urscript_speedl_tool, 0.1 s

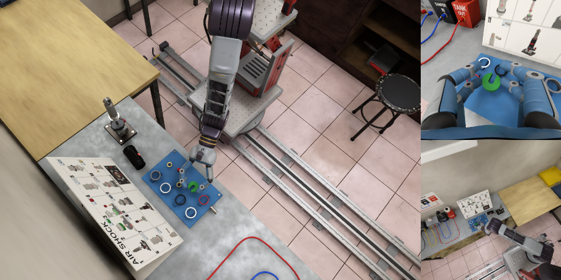R -3 1030 312, -28 52 -80, -94 1 34, 32, tips 18 -24 147, 18 24 146, -18 25 147, -18 -25 147. Base. Camera 1907, 5 90 43, 100 -6 0

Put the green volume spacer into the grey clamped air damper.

speedl(in_tool([-0.007, 0.013, -0.014, 0.00, 0.00, 0.00]), a=5)
rq_move(190)
set_thumb([0.000, 0.000, 0.000])
set_index([0.000, 0.000, 0.000])
set_middle([0.000, 0.000, 0.000])
set_ring([0.000, 0.000, 0.000])
set_base([0.000, 0.000, 0.00])
